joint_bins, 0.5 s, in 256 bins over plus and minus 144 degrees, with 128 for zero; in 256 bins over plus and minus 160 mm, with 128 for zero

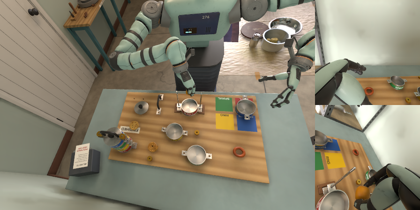R joints 80 44 -53 124 89 -104 92, 450 -17 185, 0 0 -100, 86 51 0, 16, tips 13 19 104, 13 58 106, 5 36 55. L joints 36 110 -31 128 87 -17 88, 480 264 246, 20 -74 -64, -97 -23 -3, 81, tips 13 17 100, 18 -95 102, 3 -95 102. Torso joints 207. Base. Camera 835 16 775, -44 -25 -86, -17 97 -19

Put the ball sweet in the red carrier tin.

117 125 124 127 113 134 123 4 128 128 128 128 128 128 128 128 128 128 128 128 128 128 128 128 255 128 128 128 128 128 128 128 128 128 129 128 128 128
